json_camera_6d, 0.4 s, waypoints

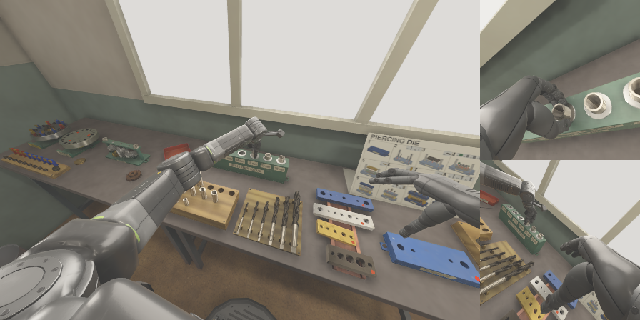R 337 100 360, -18 48 86, -14 -88 46, 96, tips 15 -12 123, 21 106 124, 4 106 125, -13 107 122, -28 104 102. L 76 -34 801, 0 76 65, -5 65 -76, 25, tips 14 -26 125, 24 -64 125, 6 -67 125, -10 -43 56, -22 -41 51. Base. Head 21 41. Camera 626, 0 -76 -66
{"right": {"position": [0.337, 0.100, 0.360], "rotation": [-0.974, 0.031, -0.225, -0.136, -0.875, 0.464], "gripper": 0.096, "thumb": [0.015, -0.012, 0.123], "index": [0.021, 0.106, 0.124], "middle": [0.004, 0.106, 0.125], "ring": [-0.013, 0.107, 0.122], "little": [-0.028, 0.104, 0.102]}, "left": {"position": [0.076, -0.034, 0.801], "rotation": [0.999, 0.029, -0.040, -0.049, 0.654, -0.755], "gripper": 0.025, "thumb": [0.014, -0.026, 0.125], "index": [0.024, -0.064, 0.125], "middle": [0.006, -0.067, 0.125], "ring": [-0.010, -0.043, 0.056], "little": [-0.022, -0.041, 0.051]}, "base": [0.000, 0.000, 0.000], "head": [0.373, 0.711]}

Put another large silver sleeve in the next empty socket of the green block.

{"right": {"position": [0.337, 0.100, 0.360], "rotation": [-0.974, 0.032, -0.225, -0.136, -0.876, 0.464], "gripper": 0.096, "thumb": [0.015, -0.012, 0.123], "index": [0.021, 0.106, 0.124], "middle": [0.004, 0.106, 0.125], "ring": [-0.013, 0.107, 0.122], "little": [-0.028, 0.104, 0.102]}, "left": {"position": [0.066, -0.053, 0.777], "rotation": [1.000, 0.017, -0.022, -0.027, 0.653, -0.756], "gripper": 0.038, "thumb": [0.015, -0.019, 0.125], "index": [0.024, -0.073, 0.125], "middle": [0.006, -0.074, 0.125], "ring": [-0.010, -0.042, 0.058], "little": [-0.021, -0.039, 0.054]}, "base": [0.000, 0.000, 0.001], "head": [0.375, 0.711]}
